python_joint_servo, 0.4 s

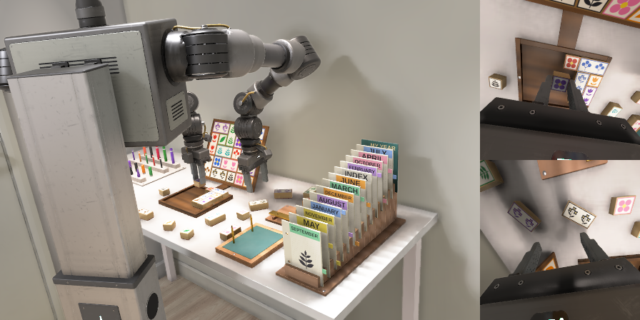R joints 82 31 -124 104 -54 -20 98, 455 -258 870, 7 -4 -100, -88 47 -8, 76. L joints 71 -8 -103 65 -73 -13 -50, 485 -34 876, 1 0 -100, -54 -84 0, 30. Torso joints 873. Base. Camera -890 -581 1452, 91 25 -33, 23 -97 -11
right.servo_j([1.429, 0.537, -2.172, 1.812, -0.951, -0.352, 1.714])
right.gripper.move(0.076)
left.servo_j([1.242, -0.135, -1.790, 1.128, -1.273, -0.227, -0.874])
left.gripper.move(0.030)
torso.move(0.873)
base.move(0.000, 0.000, 0.000)

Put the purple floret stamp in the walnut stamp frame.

right.servo_j([1.421, 0.762, -2.152, 1.610, -0.878, -0.164, 1.294])
left.servo_j([1.216, -0.154, -1.799, 1.090, -1.257, -0.230, -0.858])
left.gripper.move(0.022)
torso.move(0.875)
